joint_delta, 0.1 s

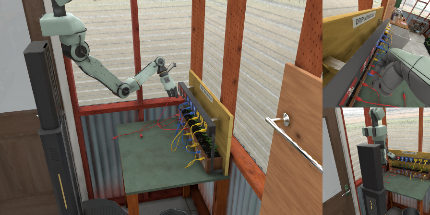R joints -30 35 79 -39 -111 112, 686 192 263, 33 10 -94, 0 -99 -10, 0, tips 23 42 129, 25 67 132, 8 54 76, -14 52 67. Torso joints 832. Base. Camera 229 -1622 1121, 17 88 -45, 98 -20 -2

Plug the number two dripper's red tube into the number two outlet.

R502502495502501499501t502523487i505477482m500500500r500500500
